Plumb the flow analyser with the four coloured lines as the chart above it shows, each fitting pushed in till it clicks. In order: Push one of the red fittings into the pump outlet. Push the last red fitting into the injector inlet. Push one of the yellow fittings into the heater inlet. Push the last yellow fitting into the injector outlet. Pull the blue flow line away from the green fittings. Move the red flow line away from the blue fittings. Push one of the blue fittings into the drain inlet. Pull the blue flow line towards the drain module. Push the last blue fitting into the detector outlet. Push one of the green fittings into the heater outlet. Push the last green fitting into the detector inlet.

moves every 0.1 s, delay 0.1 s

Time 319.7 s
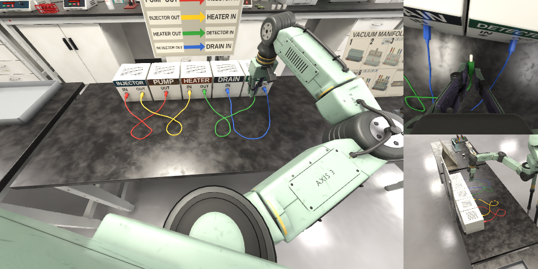C553 R559592387504599514598493518012e581555293 E514553

R506518519491507503500
R501513513493504502500
R499508509496502501500
R499504504
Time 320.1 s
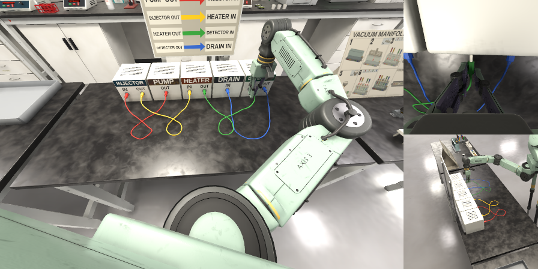C553 R563599393500600501600500509012e574558305 E514553

R499500502500500500500
hold
hold
R500500500
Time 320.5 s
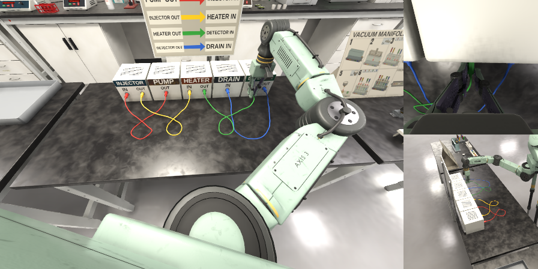C553 R562599394500600500600500509012e573559307 E514553

R500500501
R500500502
R500500504
R500500505
R500500506
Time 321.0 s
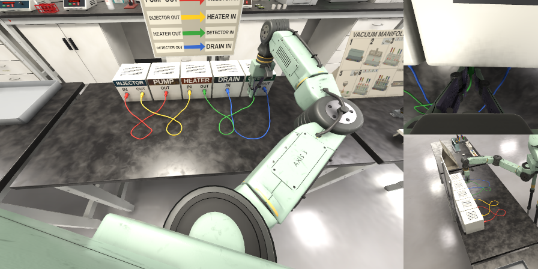C553 R562599395500600500600500509012e572559307 E514553

R500500506
R499500506
R499500506
R500500506
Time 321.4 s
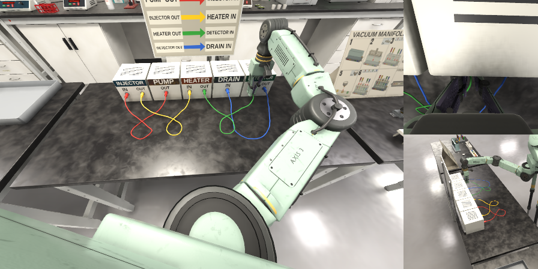C553 R562599398500600500600500509012e570559310 E514553

R500500507
R500500508
R500500508
R500500510
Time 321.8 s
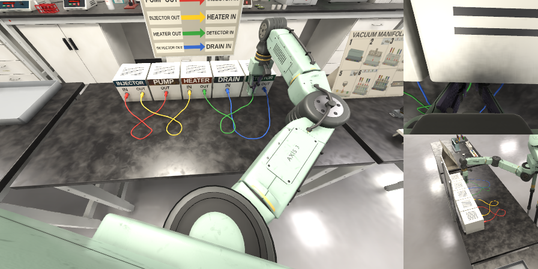C553 R562599399500600499600500509012e568559312 E514553

R499501511
hold
hold
R500501505
R500501502
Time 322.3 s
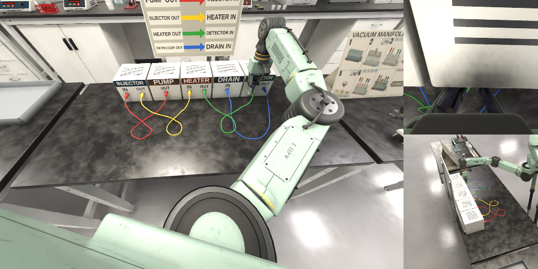C553 R562599401500600498600500509012e567559314 E514553

R500501500e505497495
R500501498
hold
hold
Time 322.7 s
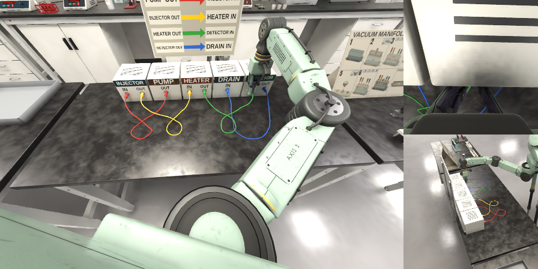C553 R562599400500600500600500509012e568558312 E514553

R500500499499499500510
R500500499499499500509
hold
hold
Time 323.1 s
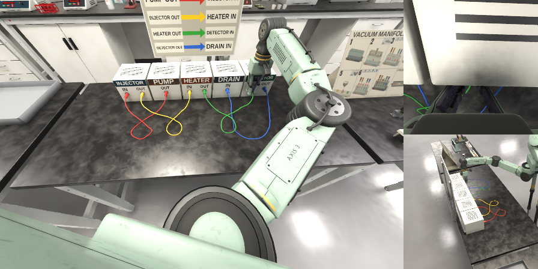C553 R562599400500600500600500509021e568558312 E514553

hold
R500497498501500500500
R500493495503500499507
R501484488506500498500
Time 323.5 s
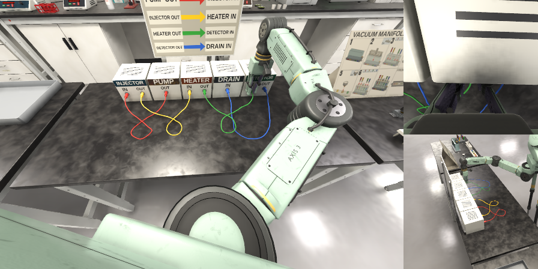C553 R562598399501600502600499509021e570557310 E514553

R502477481508500496514
R503472472512500494500
R504471463515500492509e531486444
R505473455517500491500e531488434
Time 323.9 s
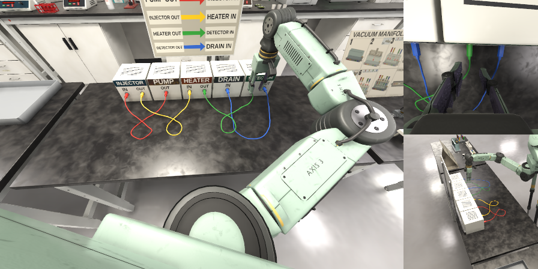C553 R563589390508598516599490509036e577554299 E514553

R505477451518500490509e526493431
R504480451517500490500e520498433
R504481453516500491505e515502437
R503485464512500493500e509502452
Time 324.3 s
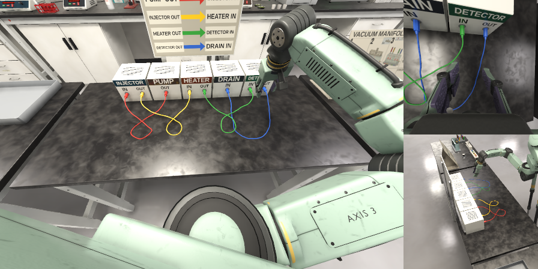C553 R565579370523589540596474504049e588551271 E514553

R502491478508500496500e504502469
R501496490e502502485
R501499496501500500500
hold
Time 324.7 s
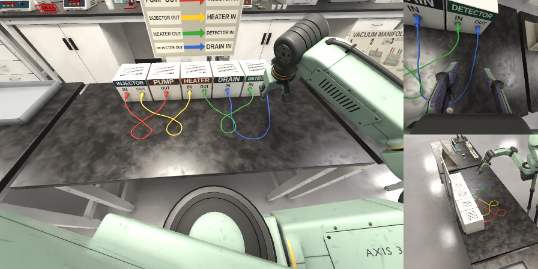C553 R565576362527583549595468501050e591552256 E514553

hold
hold
hold
hold
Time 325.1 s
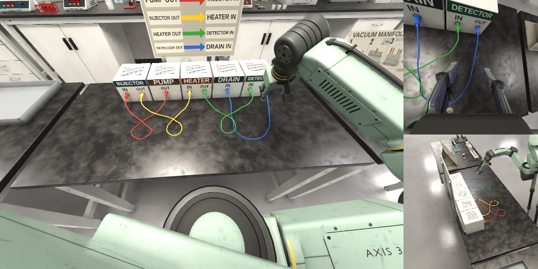C553 R566576361527583549595468501050e591553256 E514553

hold
hold
hold
hold
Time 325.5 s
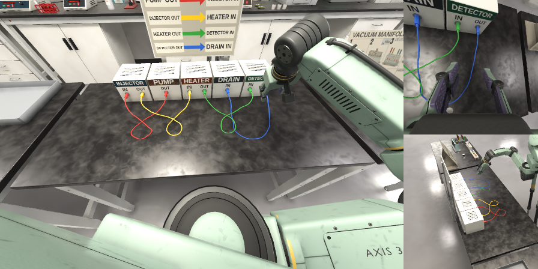C553 R566576361527583549595468501050e591552256 E514553

done
